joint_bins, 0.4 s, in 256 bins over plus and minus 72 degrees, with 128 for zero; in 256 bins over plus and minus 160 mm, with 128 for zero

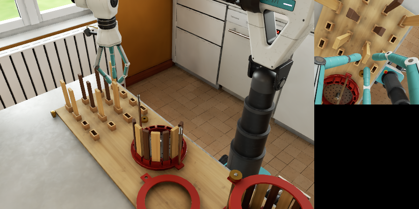R joints 113 64 -115 99 -81 84 33, 492 -322 1068, 0 0 -100, -100 1 0, 26, tips 0 -20 199, 17 10 199, -17 10 200. Torso joints 442. Base. Camera 906 454 1635, -48 -61 -62, -78 63 -2

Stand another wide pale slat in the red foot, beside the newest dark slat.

126 127 127 128 127 127 127 39 128 128 128 128 128 128 128 128 128 128 128 128 128
